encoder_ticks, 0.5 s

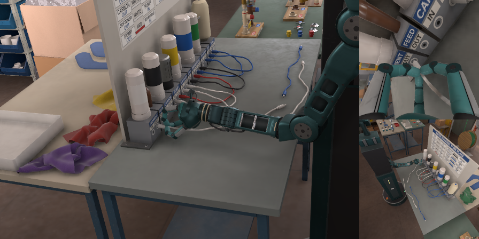R joints 104 16 73 127 -19 54, -13 -609 42, 1 -86 -50, -1 50 -86, 3, tips 0 -6 132, 10 6 136, -10 6 136. Torso joints 662. Base. Camera 1211 -18 850, -79 -35 -50, -33 94 -12
3235,2226,2880,3489,1837,2668,3,0,-6,132,10,6,136,-10,6,136,662,0,0,2048

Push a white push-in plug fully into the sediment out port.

3228,2261,2825,3541,1831,2612,0,0,-1,130,-4,-2,125,4,-2,125,662,0,0,2048
